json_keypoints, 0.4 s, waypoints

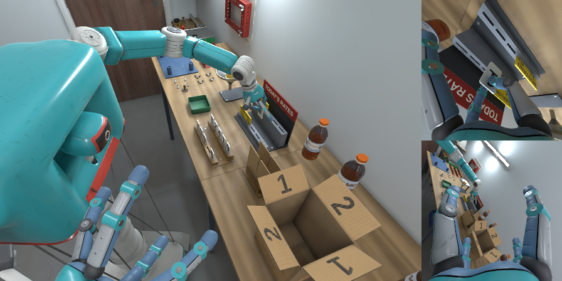R 349 -258 521, 37 93 -7, 93 -37 2, 126, tips 0 -73 123, 72 0 123, 0 72 123, -72 0 123. L 599 400 155, 41 9 -91, -83 -37 -42, 0, tips 0 2 122, 96 0 108, 0 -12 126, -96 0 108. Base. Camera 425 -379 779, -3 69 -73, 100 3 -1
{"right": {"points": [304.7, -369.6, 529.3, 280.7, -231.6, 519.2, 416.6, -285.1, 522.2], "thumb": [0.0, -72.5, 123.2], "index": [72.4, 0.0, 123.3], "middle": [0.0, 72.4, 123.3], "ring": [-72.4, 0.0, 123.3]}, "left": {"points": [549.9, 388.3, 263.4, 591.1, 395.8, 150.5, 607.7, 403.3, 158.8], "thumb": [0.0, 1.5, 121.5], "index": [95.8, 0.0, 108.1], "middle": [0.0, -11.7, 125.6], "ring": [-95.8, 0.0, 108.1]}, "base": [0.0, 0.0, 0.000]}

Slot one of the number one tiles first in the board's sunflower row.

{"right": {"points": [305.3, -369.7, 528.9, 281.3, -231.6, 518.8, 417.2, -285.0, 522.1]}, "left": {"points": [596.9, 415.9, 255.9, 638.5, 423.9, 143.2, 655.1, 431.3, 151.7], "thumb": [0.0, -1.2, 120.0], "index": [98.3, 0.0, 105.5], "middle": [0.0, -5.5, 122.9], "ring": [-98.3, 0.0, 105.5]}, "base": [-0.1, 0.1, -0.001]}
